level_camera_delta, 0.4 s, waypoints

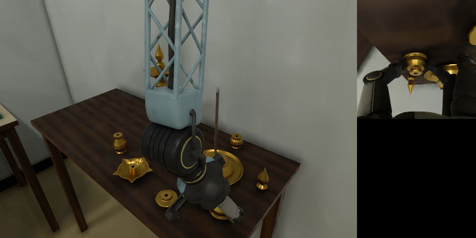R 82 489 421, 37 88 31, -59 -3 81, 47, tips 0 -39 175, 30 105 171, 0 32 178, -30 105 171. Camera 522, -2 50 86, 100 4 0

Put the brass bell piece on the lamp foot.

R489438502500500500485t500527491i500495503m500460483r500495503
